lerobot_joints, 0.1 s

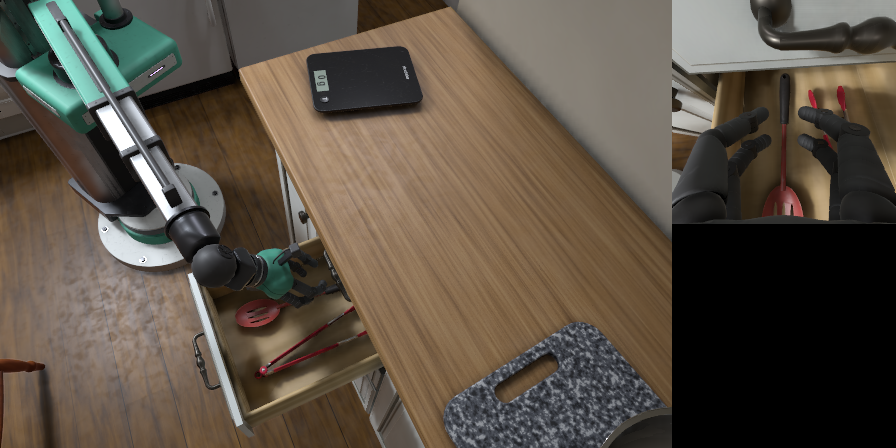R joints 17 124 152 41 -81 10, 855 -75 699, 33 58 -74, 87 -49 0, 32, tips 19 -24 147, 18 24 146, -18 24 146, -18 -24 147. Torso joints 551. Camera 1153 -373 1601, -32 41 -85, 79 62 0
{"j1.pos": 16.8, "j2.pos": 123.7, "j3.pos": 151.7, "j4.pos": 41.5, "j5.pos": -81.4, "j6.pos": 9.6, "grip.pos": 25, "thumb_x.pos": 18.5, "thumb_y.pos": -24.1, "thumb_z.pos": 146.9, "index_x.pos": 18.4, "index_y.pos": 23.9, "index_z.pos": 146.4, "middle_x.pos": -18.4, "middle_y.pos": 24.1, "middle_z.pos": 146.4, "ring_x.pos": -18.4, "ring_y.pos": -23.8, "ring_z.pos": 147.1, "t1.pos": 550.8}

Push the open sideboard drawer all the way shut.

{"j1.pos": 16.9, "j2.pos": 123.5, "j3.pos": 151.5, "j4.pos": 41.6, "j5.pos": -81.4, "j6.pos": 9.5, "grip.pos": 24, "thumb_x.pos": 18.5, "thumb_y.pos": -21.2, "thumb_z.pos": 146.4, "index_x.pos": 18.4, "index_y.pos": 21.5, "index_z.pos": 146.4, "middle_x.pos": -18.4, "middle_y.pos": 21.6, "middle_z.pos": 146.4, "ring_x.pos": -18.4, "ring_y.pos": -20.9, "ring_z.pos": 146.5, "t1.pos": 550.6}
